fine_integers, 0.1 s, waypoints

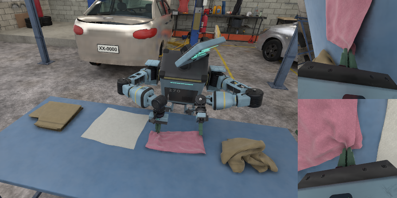R 553 -110 842, -1 0 -100, 0 -100 0, 3. L 520 152 843, 70 9 -71, -72 3 -70, 2. Base. Camera 1420 2 1588, -84 -17 -51, -21 98 2
55266,-10989,84235,-31381,-49,145,257,51976,15201,84276,-17470,17288,-6198,215,0,0,0

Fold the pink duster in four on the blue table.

55278,-10990,83913,-31386,-57,140,0,52051,15203,84348,-17513,17323,-6142,530,-4,58,6
